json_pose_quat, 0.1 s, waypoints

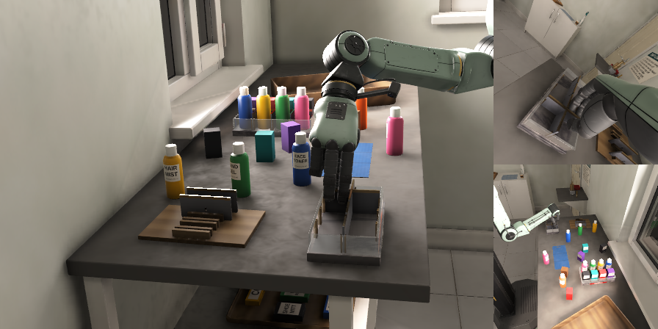R 434 284 60, 11 6 -99, 7 99 7, 15, tips 19 38 148, 31 72 150, 8 73 150, -13 49 73. Base. Camera 393 1310 482, 18 -92 -34, -98 -17 -6
{"arm": {"position": [0.434, 0.284, 0.060], "rotation": [0.053, 0.039, 0.997, 0.034], "gripper": 0.015, "thumb": [0.019, 0.038, 0.148], "index": [0.031, 0.072, 0.150], "middle": [0.008, 0.073, 0.150], "ring": [-0.013, 0.049, 0.073]}, "base": [0.000, 0.000, 0.000]}

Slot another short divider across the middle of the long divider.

{"arm": {"gripper": 0.017, "thumb": [0.019, 0.039, 0.148], "index": [0.031, 0.073, 0.150], "middle": [0.008, 0.074, 0.150], "ring": [-0.013, 0.048, 0.079]}}
